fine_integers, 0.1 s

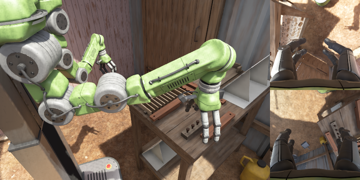R 542 -320 266, 0 0 -100, 15 99 0, 126, tips 18 -74 147, 18 74 147, -18 74 147, -18 -74 147. L 313 445 102, 16 -15 -98, -71 67 -22, 49, tips 18 33 146, 18 -32 147, -18 -32 147, -18 32 147. Base. Camera 236 -656 722, 18 79 -59, 96 -28 -7
54187,-32016,26586,-2378,-31303,61,12610,1842,-7384,14667,1842,7366,14673,-1842,7366,14673,-1842,-7366,14673,31256,44506,10239,-12067,27866,-3116,4879,1842,3269,14643,1842,-3209,14662,-1842,-3209,14662,-1842,3213,14661,0,0,0

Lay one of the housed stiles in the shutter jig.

54142,-32330,26513,-2376,-31301,31,12610,1842,-7381,14669,1842,7362,14675,-1842,7362,14675,-1842,-7362,14675,31219,44245,10405,-12062,27855,-3100,4902,1842,3273,14648,1842,-3243,14667,-1842,-3243,14667,-1842,3245,14666,-137,552,-118
